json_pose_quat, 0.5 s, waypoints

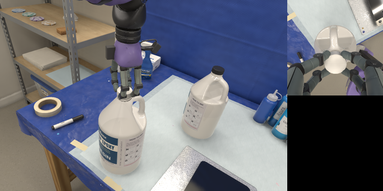R 358 -258 307, 0 0 -100, -96 -27 0, 18, tips 20 -16 146, 18 19 146, -18 18 146, -18 -17 146. Camera -99 -203 634, 78 -19 -59, -16 -98 11
{"arm": {"position": [0.358, -0.258, 0.307], "rotation": [0.001, 0.796, -0.605, -0.001], "gripper": 0.018, "thumb": [0.020, -0.016, 0.146], "index": [0.018, 0.019, 0.146], "middle": [-0.018, 0.018, 0.146], "ring": [-0.018, -0.017, 0.146]}}

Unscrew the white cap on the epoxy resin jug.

{"arm": {"position": [0.357, -0.258, 0.292], "rotation": [0.001, 0.811, -0.585, 0.002], "gripper": 0.003, "thumb": [0.018, 0.014, 0.129], "index": [0.018, -0.024, 0.119], "middle": [-0.018, -0.023, 0.120], "ring": [-0.018, 0.023, 0.120]}}
